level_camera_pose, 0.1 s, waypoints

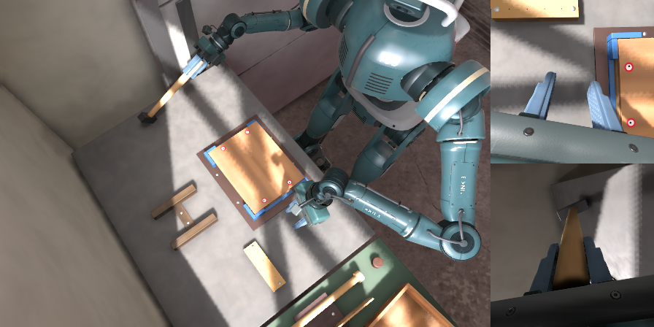R -235 1046 774, -74 44 -51, 35 90 27, 29. L 86 1079 286, -42 89 -16, -36 1 93, 41. Base. Camera 1185, -5 92 39, 100 5 0
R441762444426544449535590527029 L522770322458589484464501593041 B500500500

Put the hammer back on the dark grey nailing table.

R442762441425542449523589538000 L522770321459590484464500593041
